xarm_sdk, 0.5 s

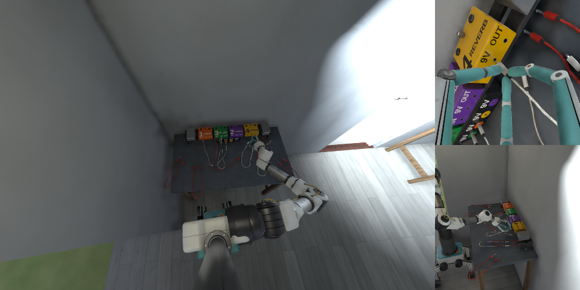R 619 -411 103, 77 -4 -64, -64 4 -77, 9, tips 0 -17 199, 8 3 197, -7 2 197. Base. Camera 39 -20 1187, 47 -7 -88, -15 -99 -1
arm.set_servo_cartesian([619.0, -411.5, 103.0, -130.0, 0.3, -93.1])
arm.set_gripper_position(44)
arm.move_thumb(0.0, -17.0, 199.3)
arm.move_index(7.7, 2.6, 196.9)
arm.move_middle(-7.4, 2.3, 196.8)
base.move(0.0, 0.0, 0.0)

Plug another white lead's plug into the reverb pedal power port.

arm.set_servo_cartesian([631.3, -412.2, 104.6, -130.6, 0.4, -92.6])
arm.set_gripper_position(0)
arm.move_index(-1.6, 1.9, 193.9)
arm.move_middle(3.7, 1.6, 193.0)
base.move(0.1, -0.1, 0.0)
